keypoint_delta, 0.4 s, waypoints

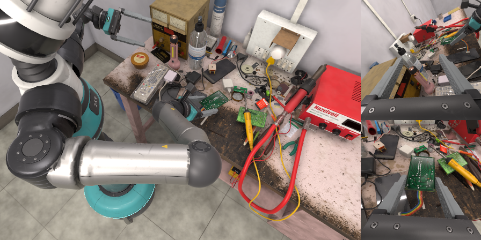R 110 723 477, 67 56 49, 60 -3 -80, 61. L -118 573 683, 97 17 -19, -25 43 -87, 80. Camera 1563, 1 87 49, 100 -1 0

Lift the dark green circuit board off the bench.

R531454461430504521458493586 L578501482459515459502520443
